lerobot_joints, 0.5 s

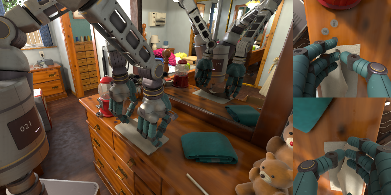R joints -6 65 13 86 134 -36 4, 756 79 68, 10 13 -99, -70 -70 -16, 0, tips 0 -7 227, 37 27 235, 0 19 231, -37 26 235. L joints 23 47 21 121 -85 44 -65, 567 263 68, 4 16 -99, 70 70 15, 0, tips 0 9 228, 37 -27 234, 0 -16 231, -37 -26 234. Torso joints 227. Camera 748 -548 562, -7 90 -42, 100 7 -1
{"right_j1.pos": -5.8, "right_j2.pos": 64.6, "right_j3.pos": 12.8, "right_j4.pos": 85.9, "right_j5.pos": 133.6, "right_j6.pos": -35.6, "right_j7.pos": 4.5, "right_grip.pos": 0, "right_thumb_x.pos": 0.0, "right_thumb_y.pos": -6.7, "right_thumb_z.pos": 227.0, "right_index_x.pos": 36.8, "right_index_y.pos": 27.1, "right_index_z.pos": 234.7, "right_middle_x.pos": 0.0, "right_middle_y.pos": 19.1, "right_middle_z.pos": 231.1, "right_ring_x.pos": -36.8, "right_ring_y.pos": 26.5, "right_ring_z.pos": 234.9, "left_j1.pos": 22.8, "left_j2.pos": 46.9, "left_j3.pos": 20.7, "left_j4.pos": 120.9, "left_j5.pos": -84.9, "left_j6.pos": 43.8, "left_j7.pos": -64.8, "left_grip.pos": 0, "left_thumb_x.pos": 0.0, "left_thumb_y.pos": 9.4, "left_thumb_z.pos": 227.7, "left_index_x.pos": 36.8, "left_index_y.pos": -26.7, "left_index_z.pos": 234.3, "left_middle_x.pos": 0.0, "left_middle_y.pos": -15.6, "left_middle_z.pos": 230.5, "left_ring_x.pos": -36.8, "left_ring_y.pos": -26.5, "left_ring_z.pos": 234.4, "t1.pos": 226.7}

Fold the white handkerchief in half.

{"right_j1.pos": -5.6, "right_j2.pos": 64.5, "right_j3.pos": 12.7, "right_j4.pos": 86.3, "right_j5.pos": 133.3, "right_j6.pos": -35.0, "right_j7.pos": 4.7, "right_grip.pos": 0, "right_thumb_x.pos": 0.0, "right_thumb_y.pos": -0.6, "right_thumb_z.pos": 224.1, "right_index_x.pos": 36.9, "right_index_y.pos": 27.0, "right_index_z.pos": 234.0, "right_middle_x.pos": 0.0, "right_middle_y.pos": 11.4, "right_middle_z.pos": 227.9, "right_ring_x.pos": -36.9, "right_ring_y.pos": 26.2, "right_ring_z.pos": 234.2, "left_j1.pos": 22.6, "left_j2.pos": 47.0, "left_j3.pos": 20.5, "left_j4.pos": 121.0, "left_j5.pos": -85.5, "left_j6.pos": 43.8, "left_j7.pos": -64.1, "left_grip.pos": 0, "left_thumb_x.pos": 0.0, "left_thumb_y.pos": -0.8, "left_thumb_z.pos": 222.8, "left_index_x.pos": 36.9, "left_index_y.pos": -27.0, "left_index_z.pos": 234.4, "left_middle_x.pos": 0.0, "left_middle_y.pos": -0.7, "left_middle_z.pos": 224.1, "left_ring_x.pos": -36.9, "left_ring_y.pos": -26.7, "left_ring_z.pos": 234.5, "t1.pos": 226.7}
